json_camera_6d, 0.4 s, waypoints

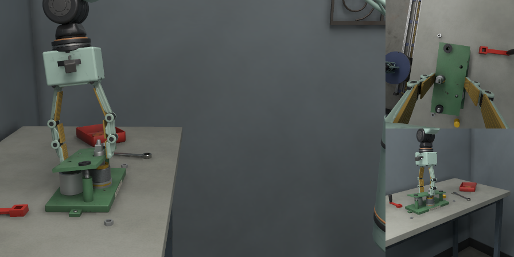R -254 54 1157, 11 99 14, -99 10 5, 98. Base. Camera 440, 0 -97 -25
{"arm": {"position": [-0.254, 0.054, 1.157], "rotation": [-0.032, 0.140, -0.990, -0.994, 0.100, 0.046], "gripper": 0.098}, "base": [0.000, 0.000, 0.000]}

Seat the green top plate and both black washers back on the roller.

{"arm": {"position": [-0.253, 0.053, 1.156], "rotation": [-0.031, 0.139, -0.990, -0.994, 0.098, 0.045], "gripper": 0.083}, "base": [0.000, 0.000, 0.000]}
